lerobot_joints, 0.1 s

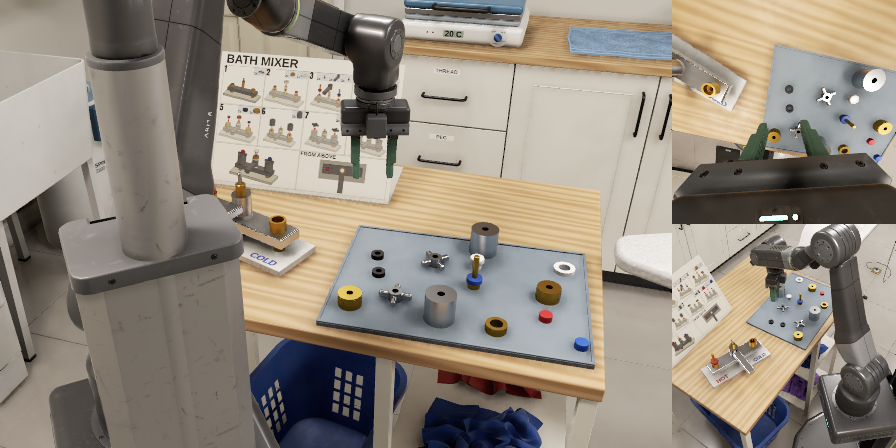R joints 55 33 81 0 66 -32, 298 -448 204, 0 1 -100, -39 -92 -1, 46. Torso joints 481. Base. Camera -660 67 737, 78 -36 -51, -42 -91 0
{"j1.pos": 54.7, "j2.pos": 33.1, "j3.pos": 80.6, "j4.pos": 0.5, "j5.pos": 66.5, "j6.pos": -31.7, "grip.pos": 42, "t1.pos": 481.1, "forward.pos": 0.0, "left.pos": 0.0, "turn_left.pos": 0.0}

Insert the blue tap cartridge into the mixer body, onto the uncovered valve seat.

{"j1.pos": 59.9, "j2.pos": 35.8, "j3.pos": 79.2, "j4.pos": -0.2, "j5.pos": 65.1, "j6.pos": -27.7, "grip.pos": 42, "t1.pos": 481.1, "forward.pos": -0.1, "left.pos": 0.2, "turn_left.pos": 0.0}
